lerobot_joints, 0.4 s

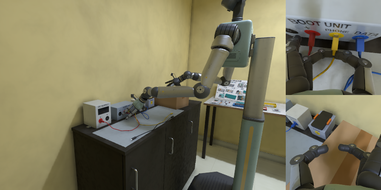R joints 6 23 -30 112 -10 -49 113, 597 -68 1041, 76 32 -56, 46 -88 12, 21, tips 0 -20 129, 23 102 129, 0 18 131, -23 103 129. L joints 9 18 6 78 -23 -48 111, 646 393 888, 61 6 -79, 4 -100 -4, 0, tips 0 8 125, 23 -80 144, 0 -3 127, -23 -88 141. Torso joints 924. Base. Camera -94 1273 1270, 57 -79 -20, -81 -59 1
{"right_j1.pos": 6.2, "right_j2.pos": 22.7, "right_j3.pos": -30.3, "right_j4.pos": 111.6, "right_j5.pos": -10.2, "right_j6.pos": -49.0, "right_j7.pos": 112.5, "right_grip.pos": 17, "right_thumb_x.pos": 0.0, "right_thumb_y.pos": -20.2, "right_thumb_z.pos": 129.1, "right_index_x.pos": 23.0, "right_index_y.pos": 102.4, "right_index_z.pos": 129.4, "right_middle_x.pos": 0.0, "right_middle_y.pos": 18.5, "right_middle_z.pos": 131.1, "right_ring_x.pos": -23.0, "right_ring_y.pos": 102.5, "right_ring_z.pos": 129.0, "left_j1.pos": 9.0, "left_j2.pos": 17.5, "left_j3.pos": 6.0, "left_j4.pos": 78.0, "left_j5.pos": -22.7, "left_j6.pos": -47.8, "left_j7.pos": 110.6, "left_grip.pos": 0, "left_thumb_x.pos": 0.0, "left_thumb_y.pos": 7.8, "left_thumb_z.pos": 125.3, "left_index_x.pos": 23.0, "left_index_y.pos": -79.8, "left_index_z.pos": 144.2, "left_middle_x.pos": 0.0, "left_middle_y.pos": -3.2, "left_middle_z.pos": 126.9, "left_ring_x.pos": -23.0, "left_ring_y.pos": -88.0, "left_ring_z.pos": 140.7, "t1.pos": 923.8, "forward.pos": 0.0, "left.pos": 0.0, "turn_left.pos": 0.0}

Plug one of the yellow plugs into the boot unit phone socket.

{"right_j1.pos": 6.3, "right_j2.pos": 22.6, "right_j3.pos": -30.3, "right_j4.pos": 111.4, "right_j5.pos": -10.4, "right_j6.pos": -48.9, "right_j7.pos": 112.6, "right_grip.pos": 17, "right_thumb_x.pos": 0.0, "right_thumb_y.pos": -20.1, "right_thumb_z.pos": 129.2, "right_index_x.pos": 23.0, "right_index_y.pos": 102.5, "right_index_z.pos": 129.6, "right_middle_x.pos": 0.0, "right_middle_y.pos": 18.0, "right_middle_z.pos": 131.2, "right_ring_x.pos": -23.0, "right_ring_y.pos": 102.3, "right_ring_z.pos": 129.3, "left_j1.pos": 10.0, "left_j2.pos": 17.4, "left_j3.pos": 5.6, "left_j4.pos": 77.1, "left_j5.pos": -22.3, "left_j6.pos": -47.9, "left_j7.pos": 110.4, "left_grip.pos": 0, "left_thumb_x.pos": 0.0, "left_thumb_y.pos": -8.1, "left_thumb_z.pos": 115.0, "left_index_x.pos": 23.0, "left_index_y.pos": -78.7, "left_index_z.pos": 144.9, "left_middle_x.pos": 0.0, "left_middle_y.pos": 22.8, "left_middle_z.pos": 106.0, "left_ring_x.pos": -23.0, "left_ring_y.pos": -88.9, "left_ring_z.pos": 140.4, "t1.pos": 923.9, "forward.pos": 0.2, "left.pos": 0.1, "turn_left.pos": 0.0}
